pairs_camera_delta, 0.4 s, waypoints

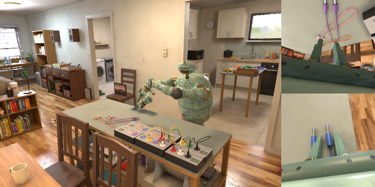R -59 158 2105, -67 46 59, 55 -23 80, 28. L -24 65 1777, -54 79 28, -11 27 -96, 27. Base. Camera 758, -3 -96 -28

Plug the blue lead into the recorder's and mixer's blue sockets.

R: position x=+1 y=+5 z=+2 rotation rx=-0.1 ry=+0.0 rz=+0.0 grip=-1 | L: position x=+0 y=+0 z=+0 | base forward=+0 left=+0 turn_left=+0.0
